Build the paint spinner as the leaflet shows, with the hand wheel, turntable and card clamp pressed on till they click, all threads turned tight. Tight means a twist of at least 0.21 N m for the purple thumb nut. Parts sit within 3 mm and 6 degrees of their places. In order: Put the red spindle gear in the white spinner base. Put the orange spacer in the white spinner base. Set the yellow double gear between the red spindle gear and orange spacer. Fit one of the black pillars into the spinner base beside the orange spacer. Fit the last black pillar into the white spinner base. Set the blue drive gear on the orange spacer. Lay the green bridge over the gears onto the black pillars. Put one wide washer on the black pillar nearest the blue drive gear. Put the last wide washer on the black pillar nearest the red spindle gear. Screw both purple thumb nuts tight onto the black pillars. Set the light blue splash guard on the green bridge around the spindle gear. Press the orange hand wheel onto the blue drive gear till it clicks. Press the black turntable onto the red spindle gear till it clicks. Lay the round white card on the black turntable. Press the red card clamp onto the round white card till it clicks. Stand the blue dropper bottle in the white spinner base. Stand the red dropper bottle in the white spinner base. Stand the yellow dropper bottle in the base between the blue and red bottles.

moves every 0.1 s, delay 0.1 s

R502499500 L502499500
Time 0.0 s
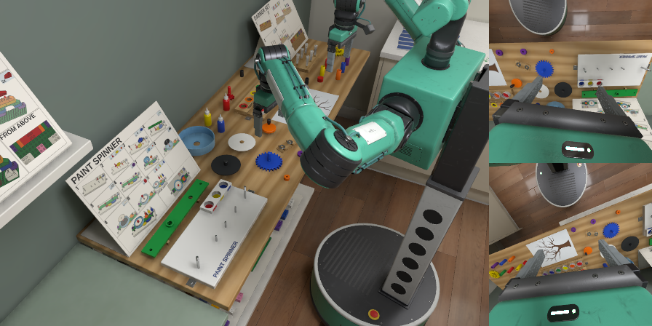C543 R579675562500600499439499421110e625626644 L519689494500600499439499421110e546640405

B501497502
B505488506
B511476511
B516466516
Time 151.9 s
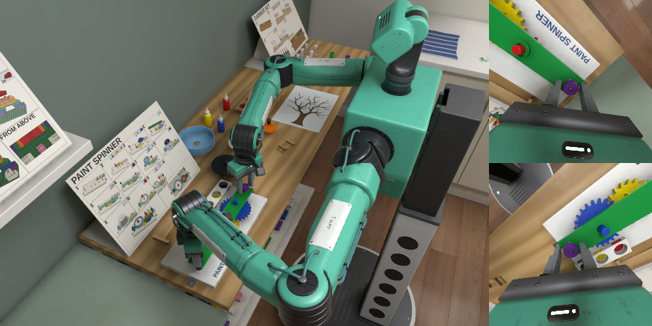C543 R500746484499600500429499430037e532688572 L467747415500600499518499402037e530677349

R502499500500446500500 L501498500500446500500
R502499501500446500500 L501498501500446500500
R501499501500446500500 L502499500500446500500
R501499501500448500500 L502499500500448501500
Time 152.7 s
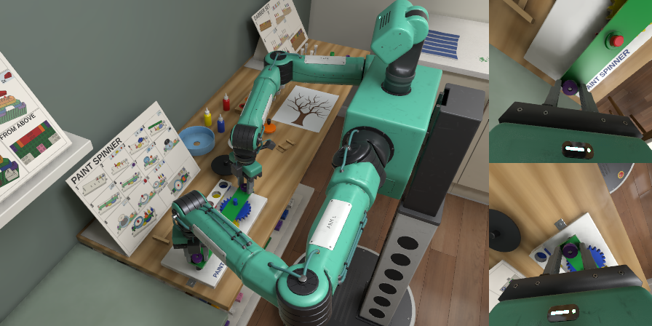C543 R500746484500600500567500425037e531684572 L467747415500600499599500513037e530677349

hold
R502499501500500500463 L502498501500500500463
hold
hold
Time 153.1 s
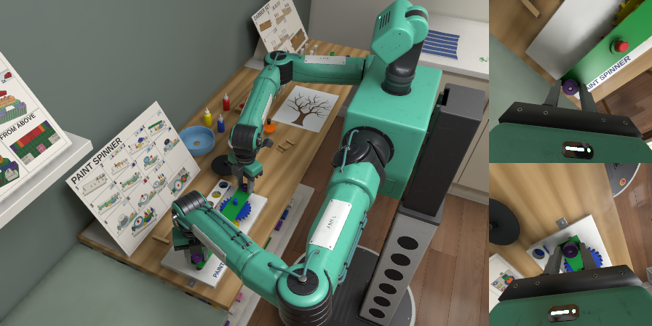C543 R500746484500600500571500429028e531684572 L467747415500600499598500519029e530677349

L502499501
R501499500500503500500 L502499501500503500500
R501499500500515500500e500506498 L502499501500515500500
R501499500500529501500e501506498 L502499501500529500500e499505501
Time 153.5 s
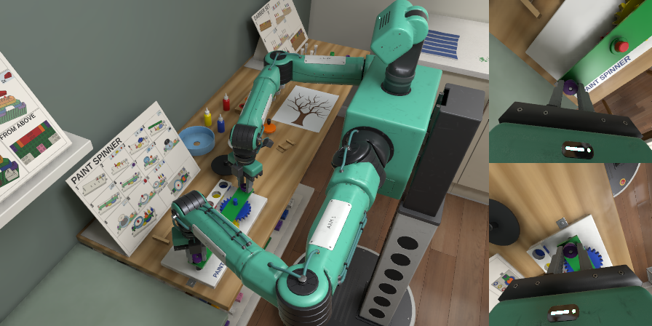C543 R500746484500600500570500428027e531684572 L467747415500600499599500517027e530677349

R501499500500541501500 L502499501500541500500
R501499501500550501500 L502499501500550500500
R501499501500553501500 L502499501500554500500
R501499501500554501500 L502499501500555500500
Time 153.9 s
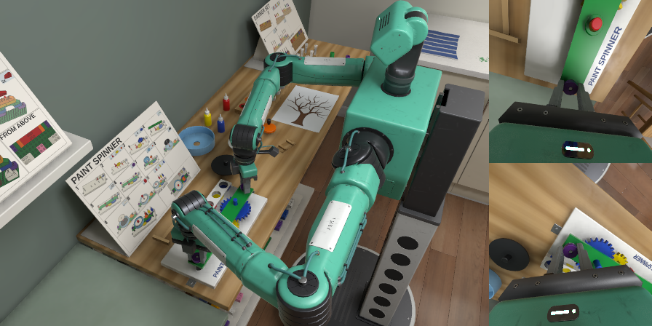C543 R500746484500600500518500402027e531686572 L467747415500600499592499460027e530678349

R501499501500554501500 L502499501500555500500
R501499501500554501500 L502499501500554500500
R501499501500554501500e501507500 L502499501500554500500
R501499501500554501500 L502499501500554500500
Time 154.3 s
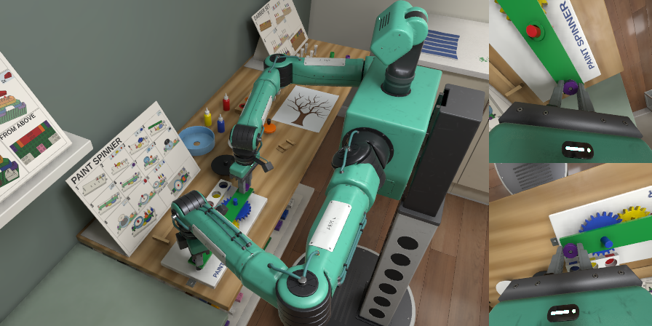C543 R500746484500600500440500420027e531687572 L467747415500600499532499405027e530677349

R501499502500554501500 L502499501500554500500
R501499502500555500500e501502499 L502499500500554500500e499505500
R502499502500554500500e500507497 L502499500500554500500
R502499502500554500500 L502499500500554500500
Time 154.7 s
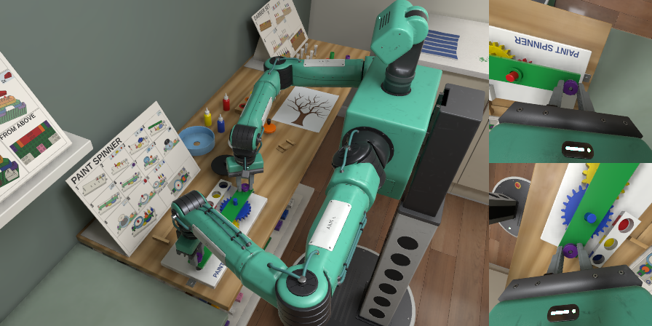C543 R500746484500600499400500491027e532689572 L467747415500600499451499413027e530677349

R502499502500554500500 L502499500500554500500
R502499502500554500500 L502499500500554500500
R502499502500554500500 L502499500500554500500
R503499501500554500500e501510498 L502499500500554500500
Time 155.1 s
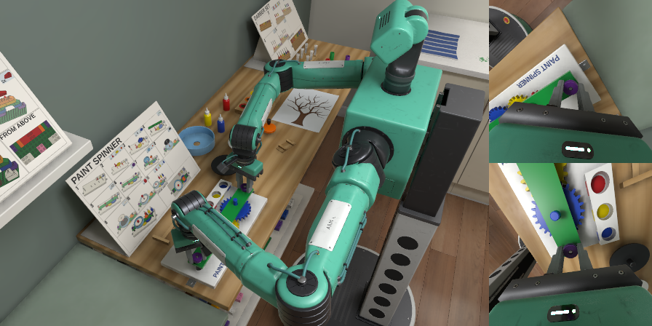C543 R500746484500600499426500568027e532693572 L467747415500600499403500477027e530677349

R503499501500555500500 L502499501500555500500
R503499501500554500500 L502499501500554500500
R503499501500554500500 L502499501500554500500
R503499501500553500500 L502499501500553500500
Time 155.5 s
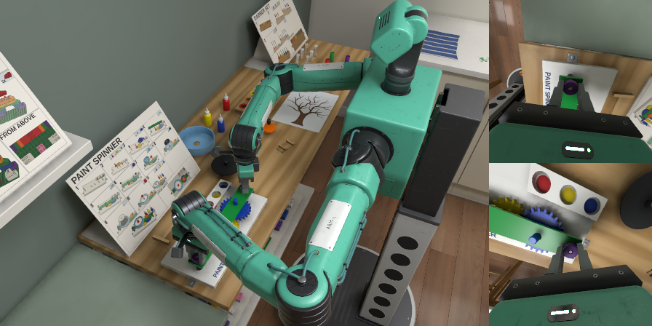C543 R499746484500600499501501600027e533696572 L467747415500600499418501557027e530677349

R503499500500553500500e502512497 L502499501500554500500
R503499500500554500500 L502499501500554500500
R503499500500554500500 L502499501500554500500
R502499500500552500500 L502499501500552500500
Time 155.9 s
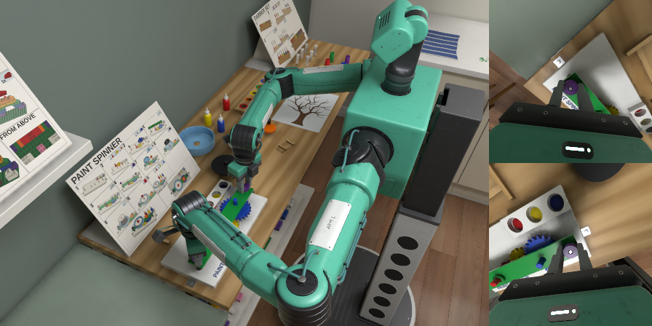C543 R500746484500600500574500567027e533701571 L467747415500600499486501599027e530677349

R502499500500545500500 L502499501500545500500
R502499499500535500500 L502499501500536500500
R502499499500520501500 L502499501500520500500
hold
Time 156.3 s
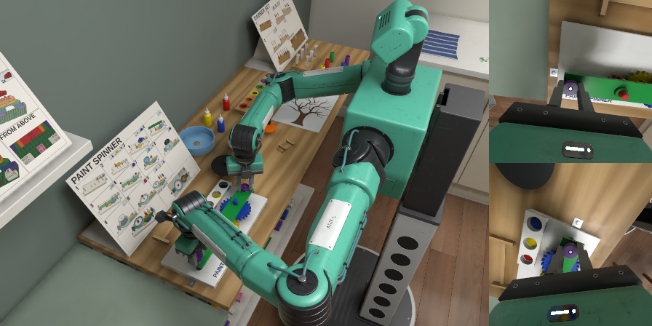C543 R500746484500600500600500506027e534704570 L467747415500600499552501586027e530677349

L502499501500501500500
hold
hold
R502499499499499500510 L502499501500499500510
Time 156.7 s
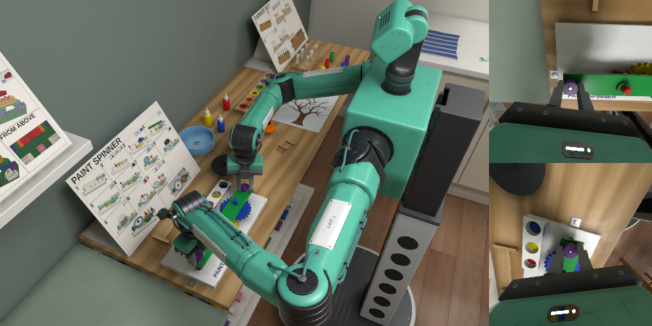C543 R500746484500600500600500499027e534705570 L467747415500600499557501582027e530677349

hold
hold
R501499501 L501499501500500500500
R501499501500497500500 L501499501500497500500
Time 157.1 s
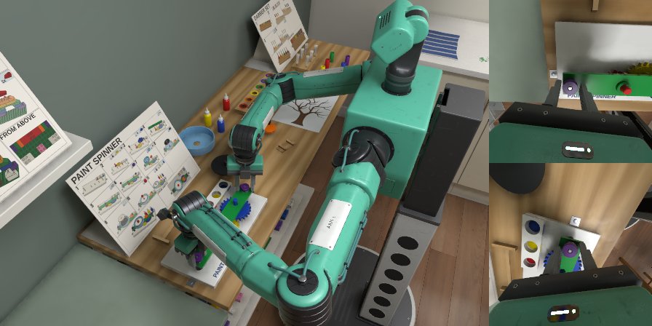C543 R500746484500600499600500500037e534705570 L467747415500600499556501583037e530677349

R501499501500483500500 L501498500500483500500
R502499501500467501500 L501498500500467500500
R502499501501456501500 L501499500500456500500
R501499500501450500500 L501499500500450500500
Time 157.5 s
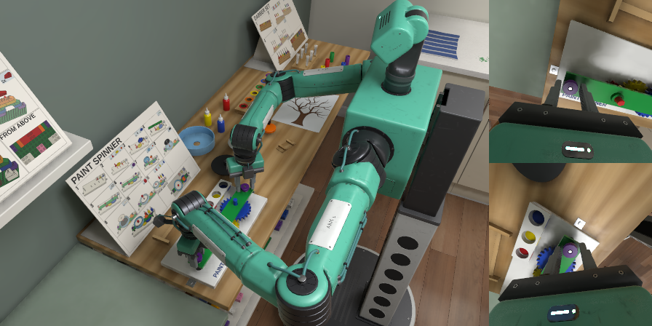C543 R500746484499600500594501535037e534703571 L467747415501600499524501597037e530677349

R501499500500447500500 L502499500500447500500
R501499501500446500500 L502499500499446500500
R502499501500446500500 L501499501499446500500
R501499500500446500500 L501499501500446501500
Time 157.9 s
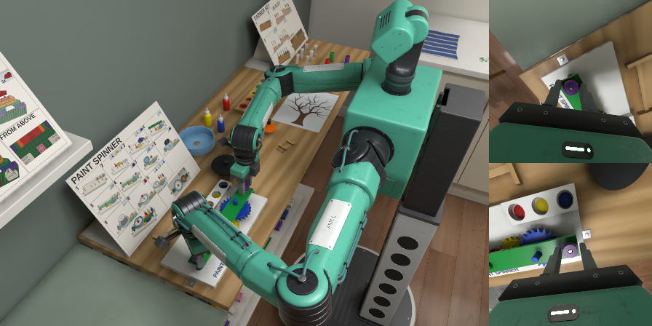C543 R500746484499600500539500592037e533698572 L467747415501600499447501585037e530676349

R501499500500446500500 L501498501500446501500
R502499501500446500500 L502498500500446500500
R502499501500446500500e499496499 L502499500500446500500
R502499501500446500500 L501499501500446500500
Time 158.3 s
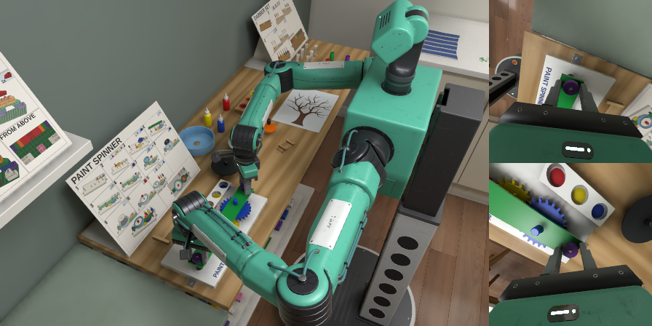C543 R500746484499600500459500591037e532693572 L467747415500600499402500518037e530676349

R501499500500446500500 L501499501500446500500
R501499500500447500500 L501499500500446500500
R501499500500447500500 L502499500500446500500
R502499501500446500500 L502498501500446500500
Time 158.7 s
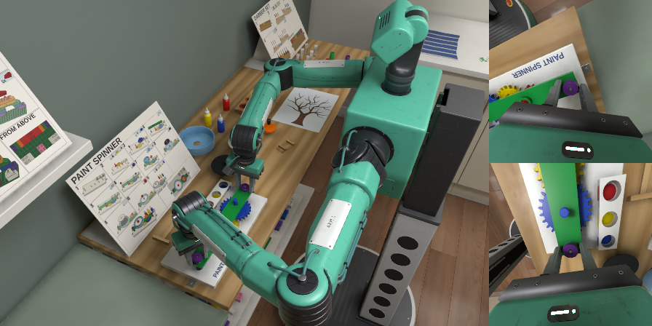C543 R500746484499600500405500531037e532691572 L467747415500600499421500439037e530676349

R502499501500446500500 L501498501500446500500
R501499501500447500500 L501499501500448500500
R501499500500452500500 L502499500500452500500
R501499500500460500500 L502499500500460500500
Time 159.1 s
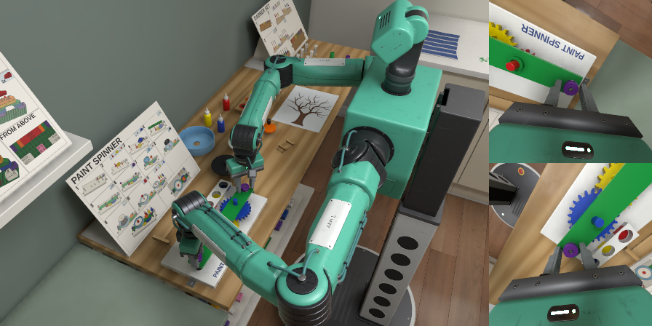C543 R500746484499600499412499452037e532688572 L467747415500600499489499401037e530676349

R502499501500477500500 L501499500500477500500
hold
hold
R501499500500500500463 L502498501500500500463
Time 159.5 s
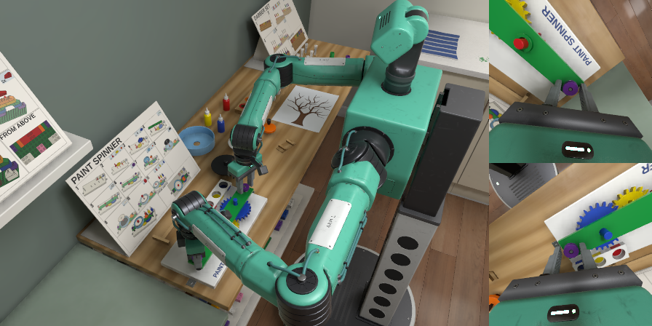C543 R500746484500600499429499429037e531687573 L467747415501600499518499402037e530676349

hold
hold
hold
R502499501500504500500 L501499500500504500500
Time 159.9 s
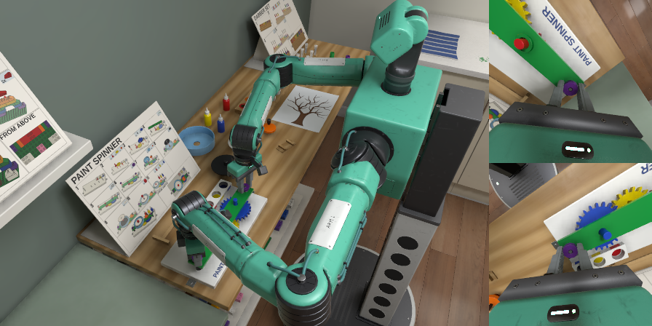C543 R500746484500600499429499429027e531687572 L467747415501600499519499402027e530676349

R502499501500522500500 L501499500500522500500
R502499501500542500500e500508497 L501499500500540500500
R502499501500552500500 L501499501500550500500
R502499501500554500500 L501499501500553500500
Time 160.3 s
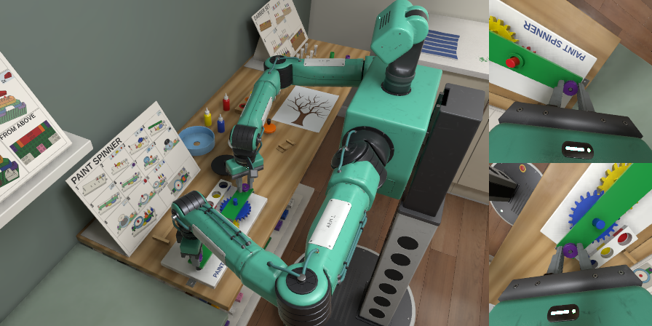C543 R500746484500600499406499465027e532689572 L467747415501600499477499403027e530676349

R502499501500555500500 L501499501500554500500
R502499501500554500500 L501499501500554500500
R502499501500554500500 L502499501500554500500
R502499501500555500500 L502499501501554500500
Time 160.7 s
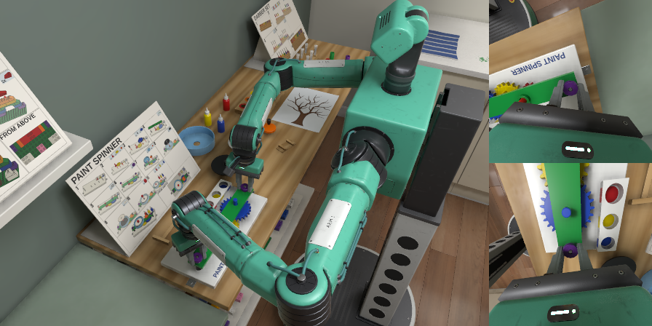C543 R500747484500600500411500546027e532691572 L467747415500600499413500451027e529676349

R502499501500554501500e501510498 L502499501501554500500
R502499501500554501500 L502499501500554500500
R502499501500554500500 L502499501500554500500e498505500
R502499501500553500500 L502499501500554500500
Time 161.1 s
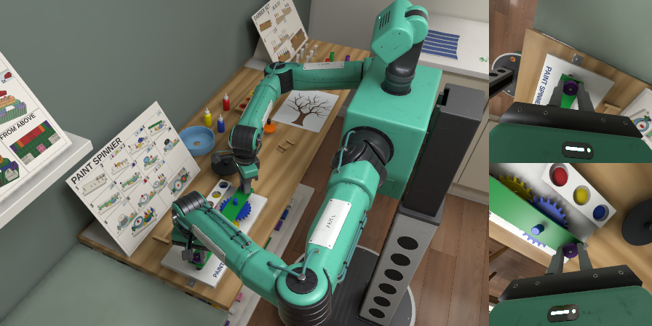C543 R500747484500600500474500597027e532694572 L467747415500600499405500531027e530676349

R502499501500554501500 L502499501500554500500
R502499501500555501500 L502499501500554500500
R502499501500554500500 L503499501500553500500
R502499501500550500500 L503499501500549500500
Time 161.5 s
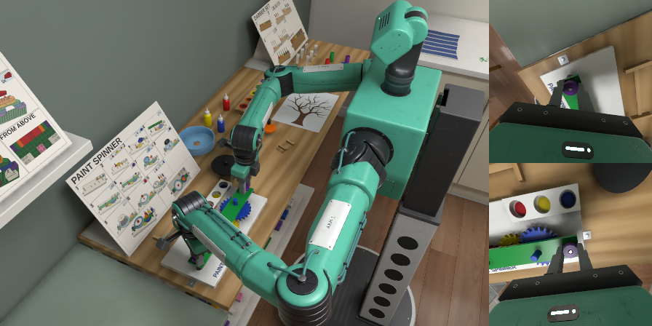C543 R500747484499600500553501585027e533698572 L467747415500600499457501590027e530676349

R502499501500531500500 L502499501500531500500
R501499501500512500500 L501499500500512500500
hold
hold
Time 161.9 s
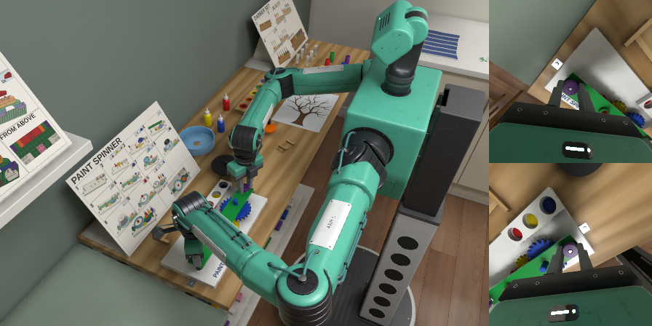C543 R500747484499600500579501561027e533700571 L467747415500600499491501600029e530676349

hold
hold
R501499501500502500511 L502499501500502500510
hold
hold
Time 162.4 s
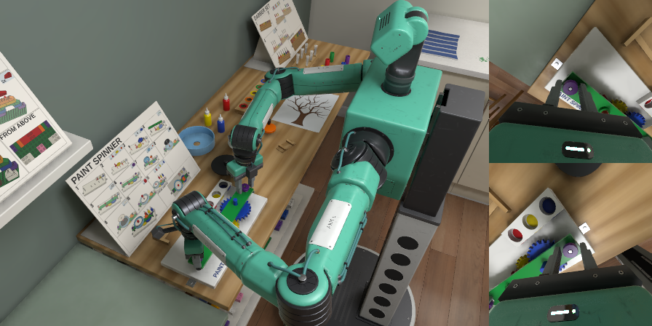C543 R500747484499600500580501560038e533700571 L467747415500600499492501600039e530676349

hold
R502499500
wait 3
R502487501 L501486500
R503475505 L501474503
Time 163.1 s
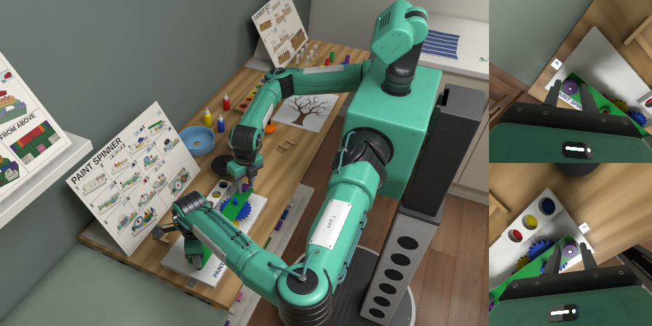C543 R500747484500600500580500559038e533700571 L467748415500600499493501600039e530676349

R511471519 L503466514500498500500
R519476535e506477535 L505465526500495500487
R522485546e512478547 L506474539499490500500
R525494549 L506485549499486500500
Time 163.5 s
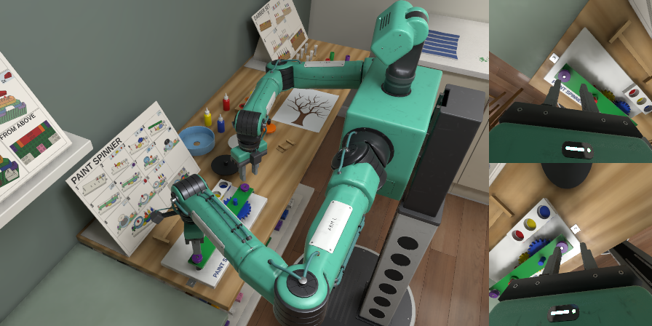C543 R504736492499600500580501559038e534693580 L468734421500600500489500599037e527678350

R526499550 L506494553500486500500
R526499550 L506498554500486500500
R526499550 L507499554500486500500
R527500550 L508499555500486500500
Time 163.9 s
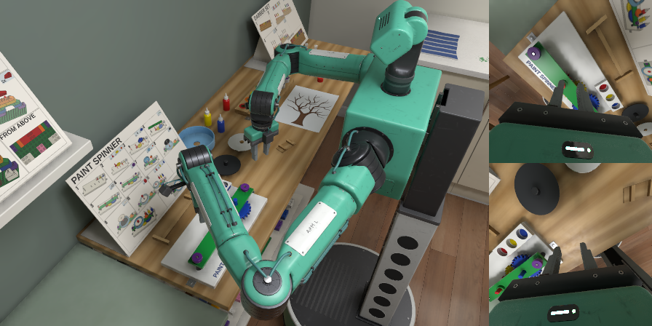C543 R514734513499600499580501560038e543691602 L469731443500600499469501595026e510692362

R527500550 L508499555500486500500e464517544
R526500550 L507499555500487500500e466501543
R526500550 L507499555500487500500e468495544
R527499550 L507499554501486500500e471493546
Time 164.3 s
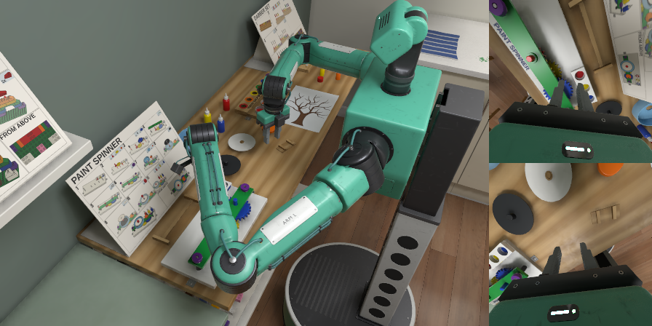C543 R525734535499600499580501559038e559691622 L472731468500600499449501586026e494699382

R526499549 L508499554501486500500e474490546
R526499549 L508499554500486501500e476490549
R526499549 L507499554500487501500e480498551
R526500549 L507499554501487500500e483495553
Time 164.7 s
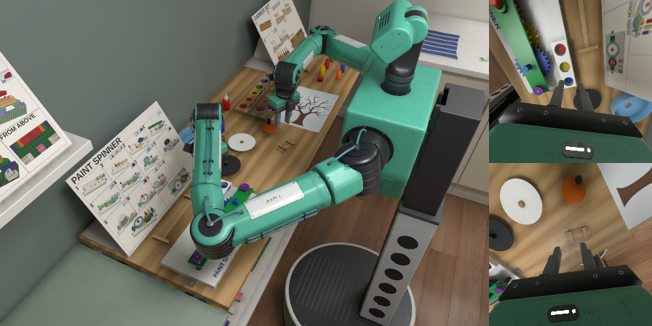C543 R536734558499600500580501560038e582690638 L474731492500600499432501573026e482695402

R525500548 L507499554500486500500e486490552
R525499548 L507499554500486500500e489491554
R524499545500501500500 L506499553501486500500e494499554
R521499541 L503499553501486501500e497501553
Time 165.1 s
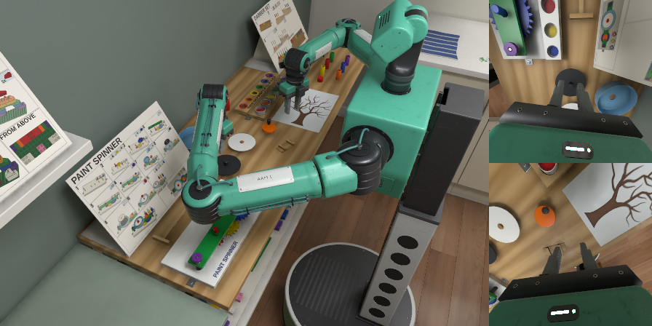C543 R546734580499600500580501560038e609688649 L477731516500600498418501558026e476692426

R516499531 L498499553501486501500
R511499520 L491500552501486500500
R505498509 L481502548501486500500
R501499501 L475506543501486501500
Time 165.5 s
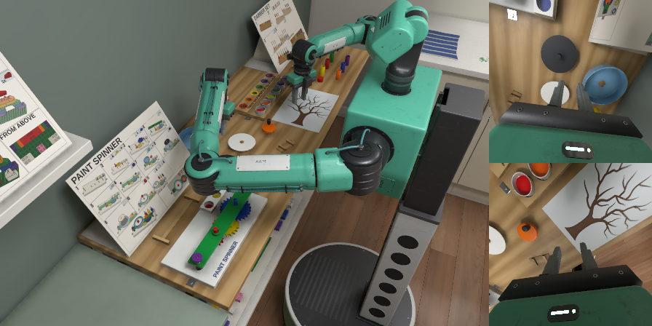C543 R554734595499600499581501559038e628687651 L475731540500600498408501538026e475692450

L477517533501486501500
L483527522501486500500
L490528510501489501500
L496522502501492501500
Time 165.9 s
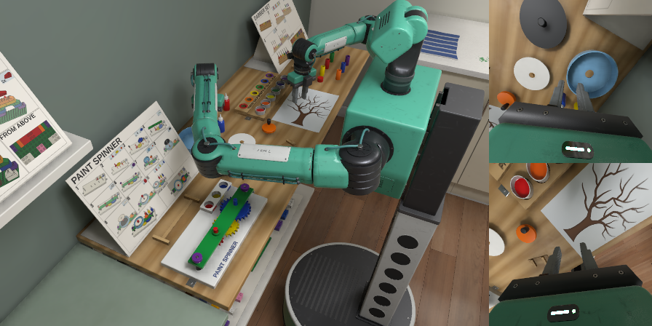C543 R554735595499600500581501559038e629687651 L466739556500600498402501517026e479694465

L499515499501495501500
L500510498500497500500
L500506499
L500503499
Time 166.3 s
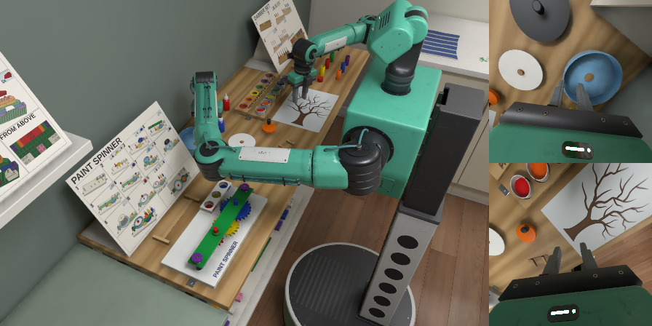C543 R554734595499600500581501559038e629687651 L465746557500600499400500508026e480698466

L500501498
hold
hold
hold
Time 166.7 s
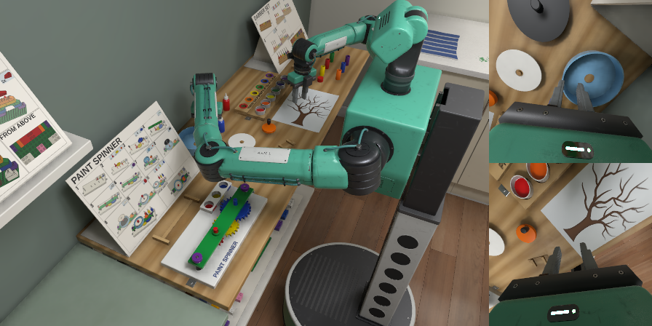C543 R554734595499600500581501559038e629687651 L465748557500600499400500508026e480699466

hold
hold
R500499498 L500499498
R499499497 L500499497
L500499497
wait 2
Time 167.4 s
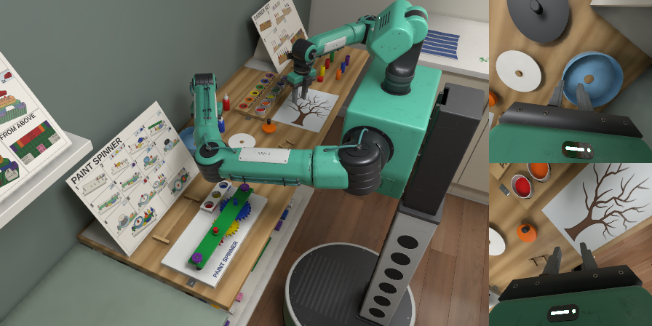C543 R554734595499600500581501559038e628687651 L464748557500600499400500508026e480699466

hold
R501499498
hold
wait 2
L507507498e500500500
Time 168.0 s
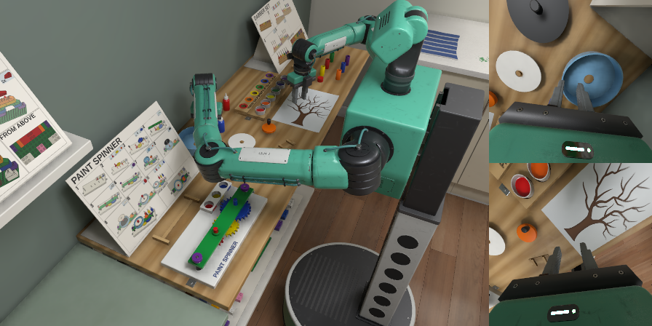C543 R554734595499600500581501559038e628687651 L464748557500600499400500508026e480699466

L513514499e501505499
L512518499
L508520499
L504518499
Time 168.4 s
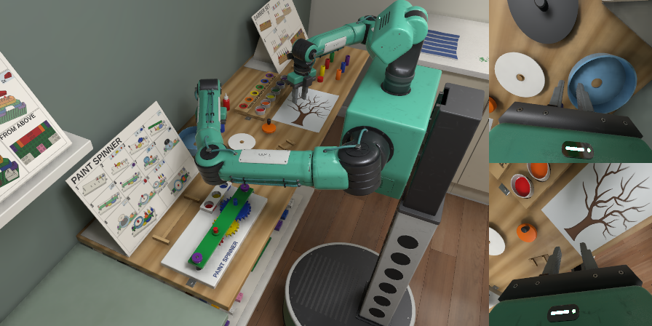C543 R554735595499600500581501559038e628687651 L469754557500600499400500508026e480701465

L502513498
L501506498
hold
hold
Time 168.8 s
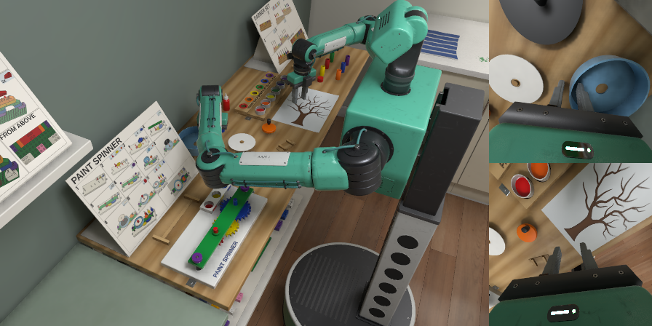C543 R554734595499600500581501559038e628687651 L469759557500600499400500508026e481704465

L501499499501499500475
hold
L500499498500500500500
hold
hold
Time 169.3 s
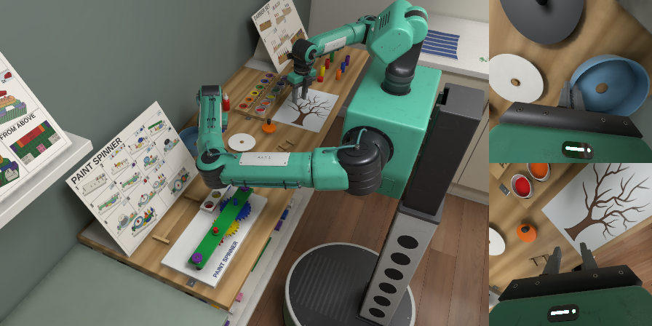C543 R554734595499600500581501559038e628687651 L469759557500600499400500508004e481704465

hold
L501487499
L501473499
L503459498
L507451495
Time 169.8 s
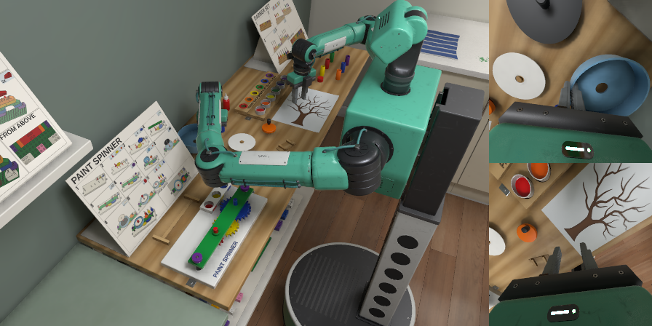C543 R554735595499600500581501559038e628687651 L469754557500600499400500508004e480702465

L515448491500497501500e495476497
L523453487500494500500e495478494
L533466482500490500500e496488490
L542480477500485500500e495487485
